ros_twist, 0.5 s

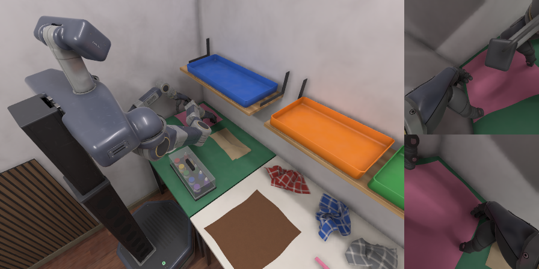R 628 59 15, 0 0 -100, 100 -8 0, 79, tips 15 0 125, 21 94 126, 4 93 125, -13 95 121, -27 94 107. L 599 236 80, 0 0 -100, -98 18 0, 79, tips 15 0 124, 21 -94 126, 4 -94 125, -13 -94 122, -28 -95 107. Base. Camera -118 -653 915, 50 51 -69, 67 -74 -6

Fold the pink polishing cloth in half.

right_twist: {linear: {x: -0.005, y: -0.023, z: 0.001}, angular: {x: 0.00, y: 0.00, z: 0.00}}
right_gripper: {position: 0.077}
right_thumb: {thumb_x: 0.000, thumb_y: 0.007, thumb_z: 0.001}
right_index: {index_x: 0.000, index_y: 0.000, index_z: 0.000}
right_middle: {middle_x: 0.000, middle_y: -0.002, middle_z: 0.001}
right_ring: {ring_x: 0.000, ring_y: -0.008, ring_z: 0.000}
right_little: {little_x: 0.000, little_y: -0.008, little_z: 0.001}
left_twist: {linear: {x: 0.016, y: -0.001, z: -0.001}, angular: {x: 0.00, y: 0.00, z: 0.00}}
left_gripper: {position: 0.079}
left_thumb: {thumb_x: 0.000, thumb_y: 0.000, thumb_z: 0.000}
left_index: {index_x: 0.000, index_y: 0.000, index_z: 0.000}
left_middle: {middle_x: 0.000, middle_y: 0.000, middle_z: 0.000}
left_ring: {ring_x: 0.000, ring_y: 0.000, ring_z: 0.000}
left_little: {little_x: 0.000, little_y: 0.000, little_z: 0.000}
cmd_vel: {linear: {x: 0.000, y: 0.000}, angular: {z: 0.000}}
